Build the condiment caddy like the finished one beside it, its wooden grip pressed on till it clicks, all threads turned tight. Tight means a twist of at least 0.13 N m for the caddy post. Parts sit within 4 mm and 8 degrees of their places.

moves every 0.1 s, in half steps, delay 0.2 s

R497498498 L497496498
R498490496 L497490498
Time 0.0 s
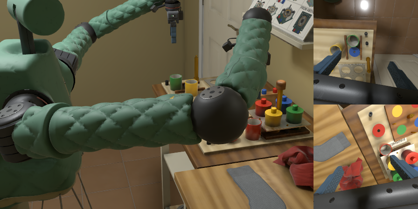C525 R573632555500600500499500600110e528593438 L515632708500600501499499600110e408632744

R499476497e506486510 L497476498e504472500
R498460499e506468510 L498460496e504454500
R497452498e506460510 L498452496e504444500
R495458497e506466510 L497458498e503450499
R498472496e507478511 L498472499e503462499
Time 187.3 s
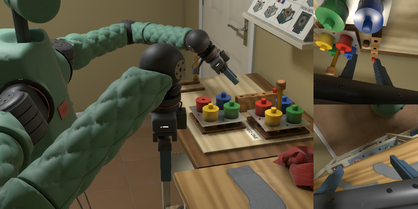C525 R502621438500600500499500600110e425608348 L578650626569572498503500600039e464627725

L600498535499506490500
L599500534500506488500e536512479
L600504532500508488500e536512479
L594510531499508490500e537512478
L565526523498504492500
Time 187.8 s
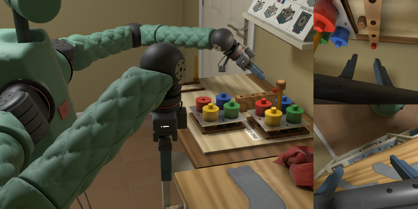C525 R502621438500600500499500600110e425608348 L606651634575566493510500600039e471629721

L537536513500502493500
L513528505500502496500
hold
L497498501
hold
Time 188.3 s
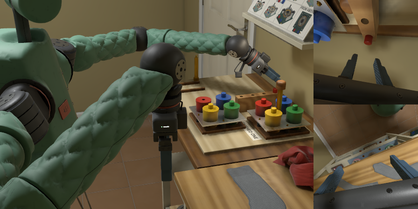C525 R502621438500600500499500600110e425608348 L619657638578562489513500599039e474633719

L497502501
L489520498
L483538497
L487544499
L495536501
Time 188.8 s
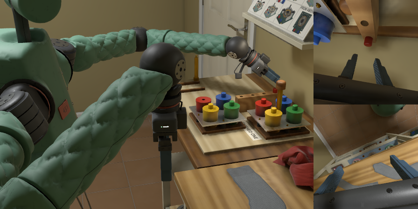C525 R502621438500600500499500600110e425608348 L618659638578562490513500599039e474633719

L497522501
L497506501
hold
L497496501500500500471
hold
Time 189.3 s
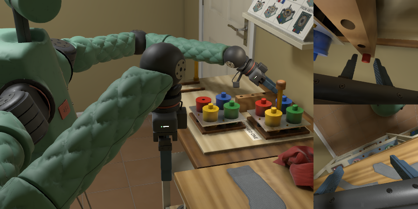C525 R502621438500600500499500600110e425608348 L616667638578562489513500599039e472636720

hold
L499498502
hold
hold
L497464501e508486498
L497426501e510474499
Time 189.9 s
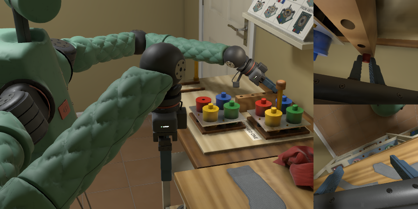C525 R502621438500600500499500600110e425608348 L616667638578562489513500599017e472636719

L494396499500502500500e514466497
L483392494500506500500e507468500
L453408486500514500500e487472511
L423434477500520500500e462474524
L404452473498520499500
